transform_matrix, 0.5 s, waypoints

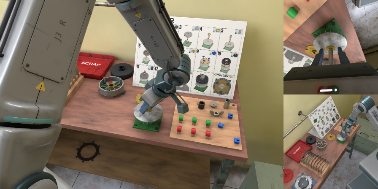R 531 87 65, 8 46 -89, -99 17 0, 42. Camera 72 -212 578, 63 44 -64, 56 -83 -2
matrix: -0.148 -0.986 0.081 0.531 -0.873 0.169 0.457 0.087 -0.464 -0.003 -0.886 0.065; gripper: 0.042

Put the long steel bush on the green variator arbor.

matrix: -0.147 -0.986 0.083 0.529 -0.875 0.169 0.454 0.078 -0.461 -0.006 -0.887 0.081
